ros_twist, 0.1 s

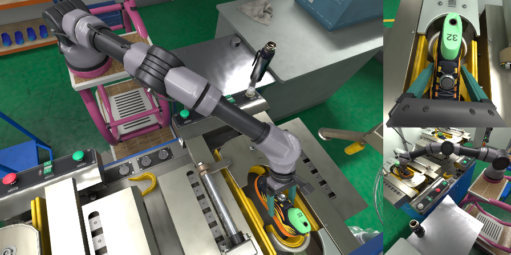R 1043 338 134, 57 0 -82, 0 -100 0, 69. Camera 995 -2 835, -42 24 -88, 41 91 5

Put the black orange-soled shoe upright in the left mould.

twist: {linear: {x: -0.002, y: -0.001, z: -0.138}, angular: {x: -0.08, y: -0.02, z: 0.09}}
gripper: {position: 0.059}
